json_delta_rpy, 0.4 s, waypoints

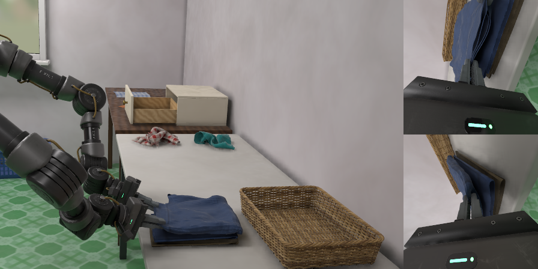R 630 -88 60, 90 27 -34, -35 0 -94, 5. L 626 40 60, 90 -28 -33, -35 0 -94, 5. Base. Camera 458 -1363 666, 21 95 -24, 98 -20 6

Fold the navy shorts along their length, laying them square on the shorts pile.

{"right": {"position": {"x": -2.8, "y": 0.6, "z": -2.2}, "rotation": {"roll": 0.2, "pitch": -0.1, "yaw": 0.1}}, "left": {"position": {"x": -2.3, "y": -0.1, "z": -2.1}, "rotation": {"roll": -0.1, "pitch": -0.2, "yaw": 0.0}, "grip": 0.04}, "base": {"forward": -0.5, "left": 0.0, "turn_left": 0.0}}
